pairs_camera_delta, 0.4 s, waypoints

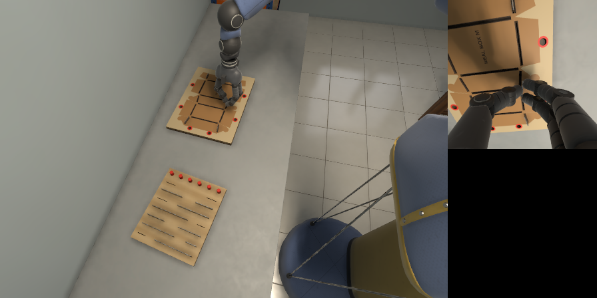R 16 -216 1095, -2 59 80, 87 40 -27, 0, tips 0 -10 176, 15 10 177, -15 10 178. Base. Camera 904, -4 -50 -86

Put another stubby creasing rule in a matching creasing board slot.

position x=+1 y=-7 z=+6 rotation rx=+0.2 ry=-1.1 rz=-1.1 grip=+1 thumb thumb_x=+0 thumb_y=+8 thumb_z=-3 index index_x=+0 index_y=-6 index_z=-3 middle middle_x=+0 middle_y=-7 middle_z=-3 | base forward=+0 left=+0 turn_left=+0.0
